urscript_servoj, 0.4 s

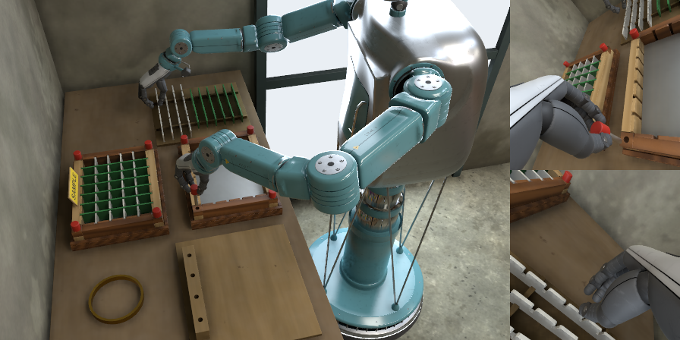R joints 63 21 -31 43 39 -55 -4, 696 -302 71, 0 0 -100, 99 13 0, 12, tips 15 33 124, 21 60 125, 4 60 125. L joints 91 44 -97 91 81 -42 8, 569 167 139, 0 1 -100, -74 67 0, 13, tips 16 -32 124, 21 -61 125, 4 -60 125. Torso joints 319. Base. Camera 507 1091 1065, -7 -72 -69, -100 10 0
servoj([1.1009, 0.3582, -0.5384, 0.7459, 0.6805, -0.9640, -0.0720]) # right
rq_move(224) # right
set_thumb([0.015, 0.033, 0.124]) # right
set_index([0.021, 0.060, 0.125]) # right
set_middle([0.004, 0.060, 0.125]) # right
servoj([1.5863, 0.7701, -1.6955, 1.5886, 1.4079, -0.7386, 0.1333]) # left
rq_move(220) # left
set_thumb([0.016, -0.032, 0.124]) # left
set_index([0.021, -0.061, 0.125]) # left
set_middle([0.004, -0.060, 0.125]) # left
set_torso([0.319])
set_base([0.000, 0.000, 0.0000])

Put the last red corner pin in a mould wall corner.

rq_move(223) # right
set_thumb([0.015, 0.032, 0.124]) # right
servoj([1.5745, 0.7566, -1.6980, 1.5814, 1.3908, -0.7270, 0.1485]) # left
rq_move(255) # left
set_thumb([0.017, -0.041, 0.121]) # left
set_index([0.020, -0.055, 0.123]) # left
set_middle([0.004, -0.057, 0.124]) # left
set_base([0.000, 0.000, -0.0003])
